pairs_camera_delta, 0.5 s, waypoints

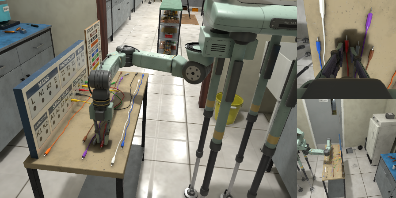R -184 157 945, -4 93 36, -100 -4 -1, 18. Base. Camera 1410, 4 -87 -49

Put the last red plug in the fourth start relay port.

position x=+0 y=+3 z=+1 rotation rx=+0.0 ry=-0.1 rz=+0.0 grip=-18
